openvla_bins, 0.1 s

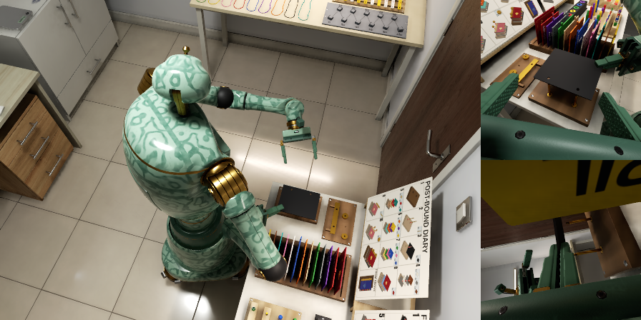R 160 194 1534, 90 -35 27, -2 58 81, 2. L 242 -6 1538, 14 99 -7, -98 15 14, 110. Base. Camera 1521, -2 -51 -86

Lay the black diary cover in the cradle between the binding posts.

128 128 129 128 129 128 1 128 128 128 128 128 128 255 128 128 128
